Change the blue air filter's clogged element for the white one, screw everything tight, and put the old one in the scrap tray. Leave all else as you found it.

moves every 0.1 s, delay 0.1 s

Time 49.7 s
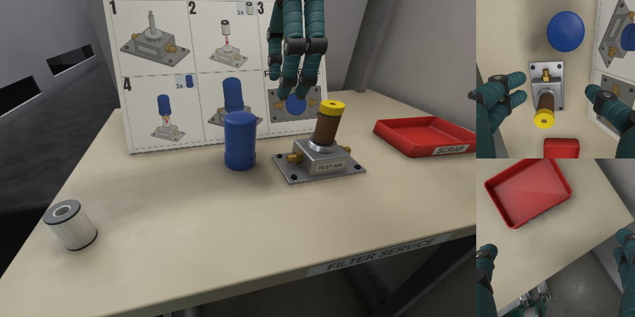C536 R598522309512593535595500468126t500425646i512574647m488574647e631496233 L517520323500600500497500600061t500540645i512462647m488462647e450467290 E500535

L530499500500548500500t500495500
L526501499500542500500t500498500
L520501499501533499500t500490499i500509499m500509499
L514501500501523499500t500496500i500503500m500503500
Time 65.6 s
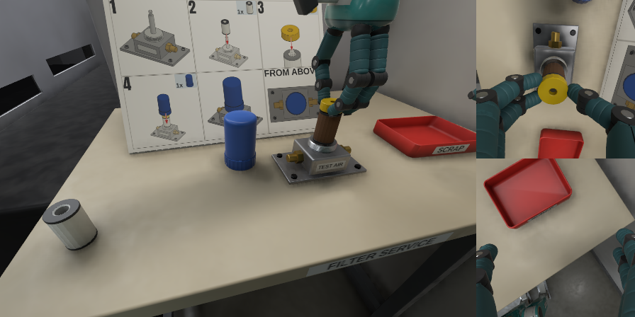C536 R598522309512593535595500468126t500425646i512574647m488574647e631496233 L534528323500600500478500597025t500520644i512478646m488478646e469471285 E500535

L500499500500474500500
L500499500500458500500
L500499500500451499500t500487495
L500499500500450500500t500491497i500507498m500509498
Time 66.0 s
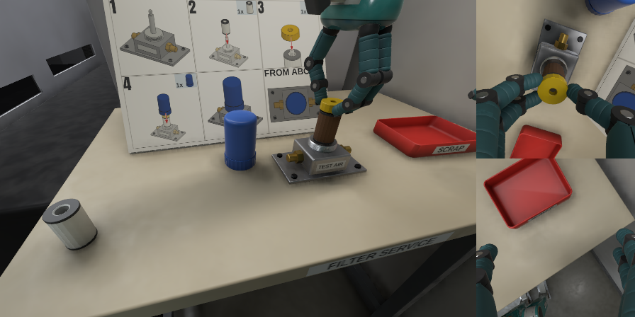C536 R598522309512593535595500468126t500425646i512574647m488574647e631496233 L534528323500600500438500578025t500520644i512478646m488478646e469471286 E500535

L500499501500449500500t500490497i500508498
L501499501500449500500t500488496i500510498m500511497e500499500
L501499501500450500500t500486495i500511497m500512496
L501499502500450500500
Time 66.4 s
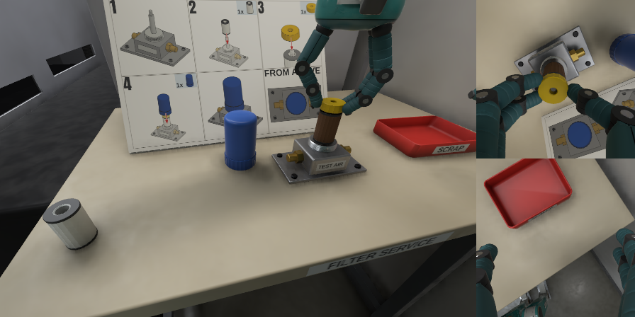C536 R598522309512593535595500468126t500425646i512574647m488574647e631496234 L534528322500600500402500522025t500521645i512478646m488479646e469471286 E500535

L501499502500450500500
L501499502501449499500t500485494
L500499503501449500500e499499500
L500499503500449500500
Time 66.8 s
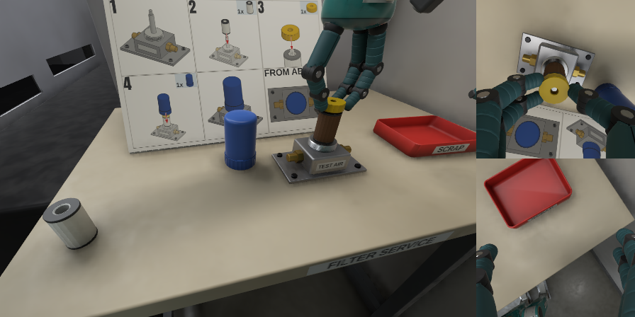C536 R598521309512593535595500468126t500425646i512574647m488574647e631496234 L534528322500600500414500448025t500521645i512479646m488480646e469473286 E500535

L500499503500449500500
L500499503501450500500i500508497m500509497
L500499503501450500500
L499499504501450500500
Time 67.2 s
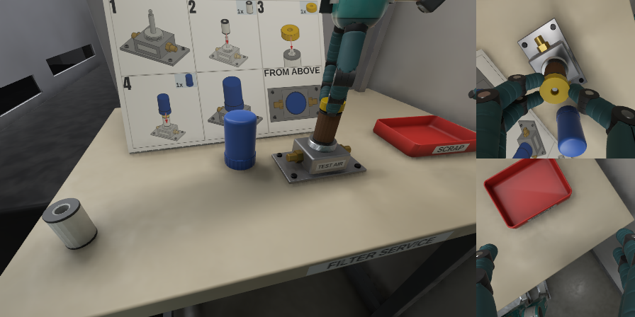C536 R598521309512593535595500468126t500425646i512574647m488574647e631496234 L534528322500600500484500401025t500522645i512480646m488480646e470474285 E500535

L499499504500449500500e500499499
L499499504500449500500e500499499
L499499504501449500500e500501499
L498499503501449500500e499502500
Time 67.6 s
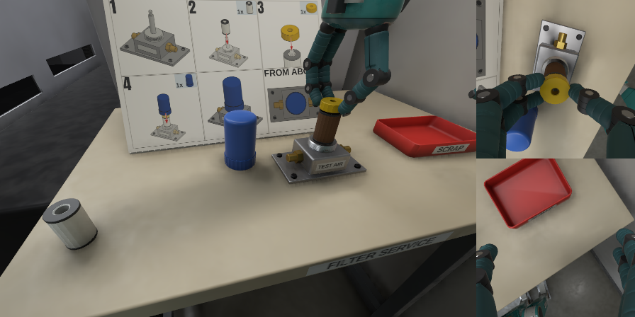C536 R598521309512593535595500468126t500425646i512574647m488574647e631496234 L534528322500600499549499413025t500522645i512480646m488480646e470474285 E500535

L498499503500450500500
L498499503500450500500
L498499503501449501500
L498499503500454501500t500489496i500505498m500506498
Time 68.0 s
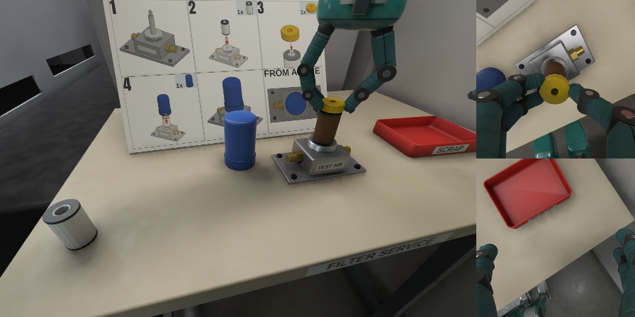C535 R598518310513593535594500466126t500425646i512574647m488574647e630493233 L535524323500600499595499469025t500522645i512480646m488480646e470473287 E500535

L498499503500469500500t500497500i500501500m500501500
L498499503501483500500t500501500i500499500m500499500
L498499502501492500500t500503500i500498500m500498500
Lt500503500i500496500m500497500
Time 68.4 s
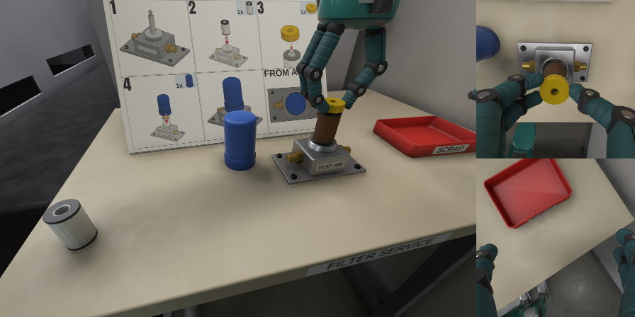C536 R598522309512593535595500468126t500425646i512574647m488574647e631496233 L534528322500600500598500520027t500523646i512479646m488479646e470478284 E500535

Lt500504500i500495500m500496500
Lt500504499i500496500m500496500
L500500500500502500500i500497500m500497500
L500500500500518500500t500501500m500498500
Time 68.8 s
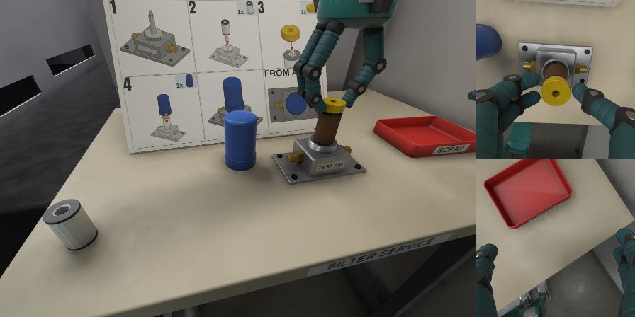C536 R598522309512593535595500468126t500425646i512574647m488574647e631496233 L534528323500600500597500523036t500528645i512475646m488475646e470478284 E500535

L500500500500538501500e500493501
L500500500500549501500
L500500500500551500500i500499500
L500500500500551500500
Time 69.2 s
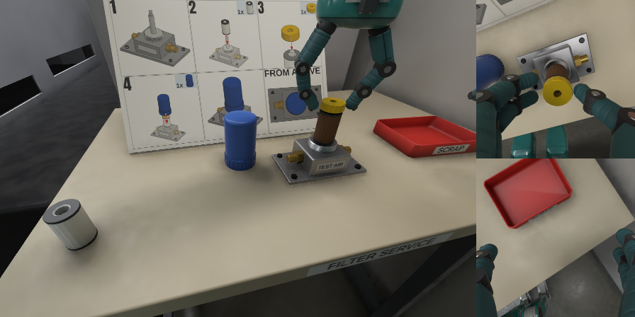C536 R598522309512593535595500468126t500425646i512574647m488574647e631496233 L534527323499600500597501474039t500529645i512473646m488473646e470476284 E500535

L500499500500551500500
L500500500500552500500
L500500500500552500500i500500501e498495502
L500500500500551500500
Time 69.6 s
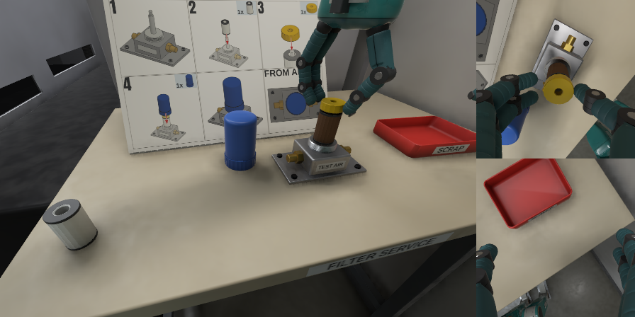C536 R598522309512593535595500468126t500425646i512574647m488574647e631496233 L534528323500600500550500413039t500529645i512473646m488473646e470475285 E500535

L500500500500551500500
L500500500500551500500
L500500500500551500500
L500500500500551500500e499495500
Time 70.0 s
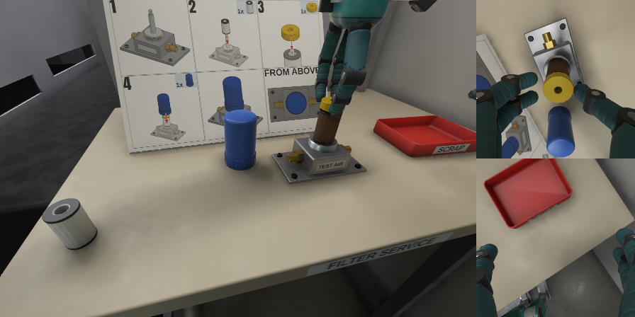C536 R598521309512593535595500468126t500425646i512574647m488574647e631496233 L534527323500600500474500403039t500529645i512472647m488473646e470473285 E500535

L500499500500551500500
L500499500500552500500
L500501500500552500500
L500500500500551500500
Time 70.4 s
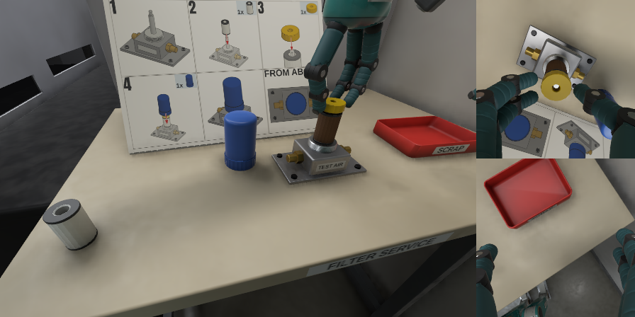C536 R598522309512593535595500468126t500425646i512574647m488574647e631496233 L534527323500600500413500450039t500529645i512473647m488473646e469472285 E500535

L500500500500552500500
L500500500500551500500e499495501
L500500500500551500500t500498500i500502500m500502500
L500500500501552500500t500496499i500504499
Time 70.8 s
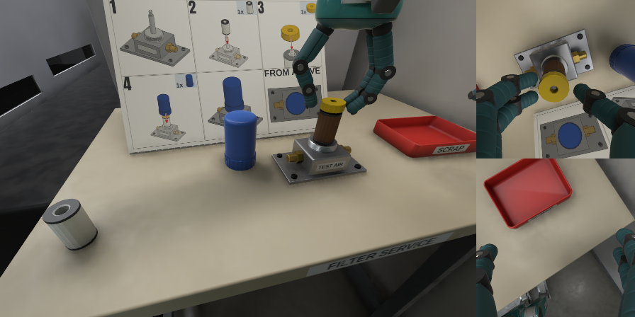C536 R598522309512593535595500468126t500425646i512574647m488574647e631496233 L534528323500600500403500526039t500529645i512473647m488473646e469471285 E500535

L500500500500552500500t500498500i500502500m500501500
L500500500500551500500t500495500i500505500m500504500
L500499500500549500500i500505500m500504500
L500500500500533500500t500496500i500505500m500504500
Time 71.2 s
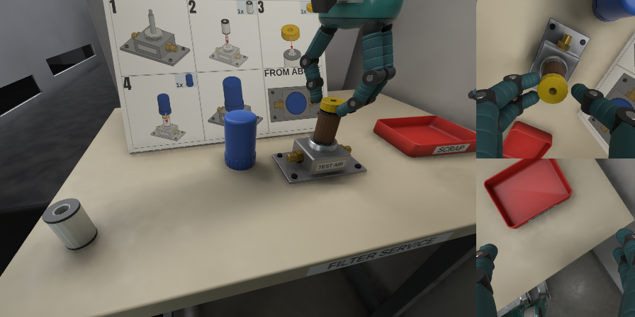C536 R598522309512593535595500468126t500425646i512574647m488574647e631496233 L534527323500600500451500587033t500525645i512476647m488475646e469471286 E500535

L500500500500513500500i500501499m500500501
Lt500495498i500505498m500503499
Lt500489496i500509497m500508497
L500500501500499500500t500485494i500513496m500513495
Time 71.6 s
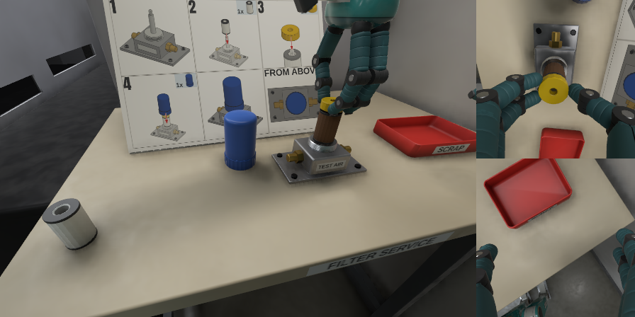C536 R598522309512593535595500468126t500425646i512574647m488574647e631496233 L534527323500600500478500598027t500521645i512478646m488477647e469471286 E500535

L500500501500483500500t500486495m500512496e500497500
L500499500500462500500i500513496
L500499500500451500500
L500499501500449500500
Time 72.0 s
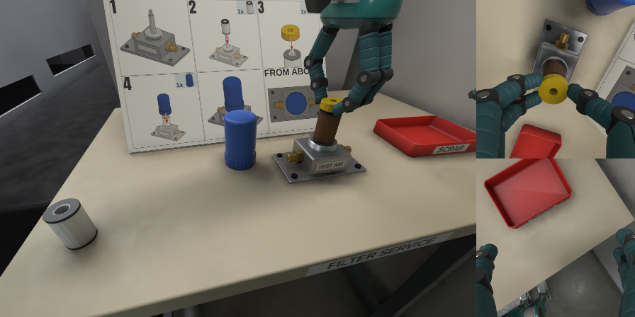C536 R598522309512593535595500468126t500425646i512574647m488574647e631496234 L534527323500600500444500583025t500520644i512479646m488478646e469470286 E500535

L500499501500449500500
L500499501500449500500e501499499
L501499502500448500500
L501499502500448500500
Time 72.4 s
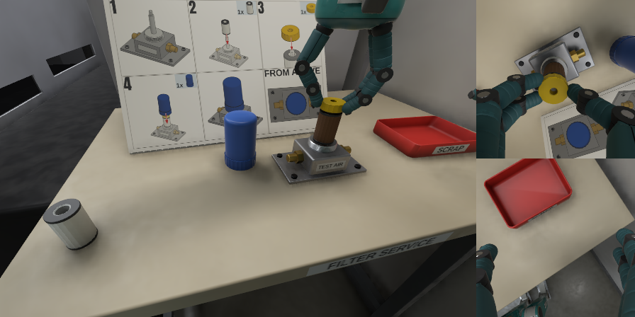C536 R598521309512593535595500468126t500425646i512574647m488574647e631496234 L534527322500600500402500520025t500521645i512479646m488479646e469471286 E500535

L500499502500448500500
L500499503501448500500
L500499503501448500500e500499501
L500499503500448500500
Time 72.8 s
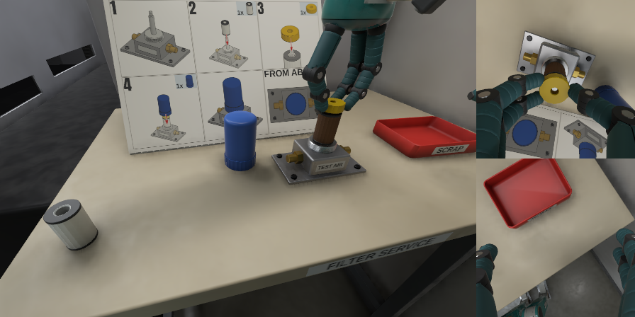C536 R598522309512593535595500468126t500425646i512574647m488574647e631496233 L534528322500600500417500444024t500522645i512480646m488480646e469473285 E500535

L500499503500449500500t500484494i500510497m500509497
L499499503500448500500
L499499503501448500500
L499499503501449500500
